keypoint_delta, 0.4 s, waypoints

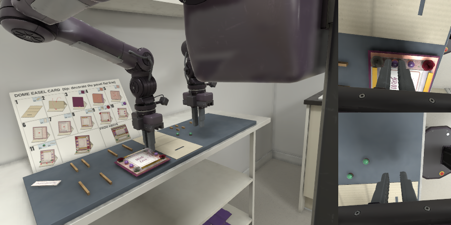R 94 238 749, 0 100 0, 68 0 -74, 18. L -88 273 633, -1 100 0, 68 0 -74, 11. Base. Camera 1221, -2 24 97, 100 8 0

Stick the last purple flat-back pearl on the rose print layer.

R500501500501499501501499501 L500510500505500495495500505 B500500500
